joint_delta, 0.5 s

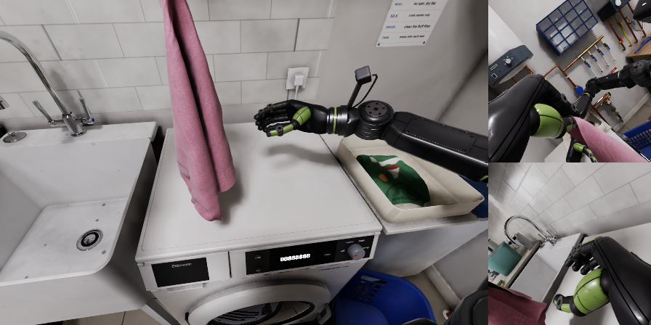R joints 76 78 -77 108 154 -28 14, 483 -205 1058, -5 98 -21, 100 5 -1, 48, tips 15 15 125, 21 78 126, 4 78 125, -13 79 121, -27 81 110. L joints 112 -2 -35 30 128 -109 -49, 414 -46 1320, -29 -45 -85, 46 71 -53, 0, tips 12 -40 125, 21 -50 126, 4 -51 127, -13 -47 122, -28 -49 110. Torso joints 342. Base. Head -18 42. Camera 102 -28 1317, 71 -23 -67, -31 -95 0

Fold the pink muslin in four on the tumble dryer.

R410393611349528258408497t500501500i500499500m500499500r500498500l500499500 L498501500505500501502500t504482494i500510496m501507496r500500500l500500500 B500500500
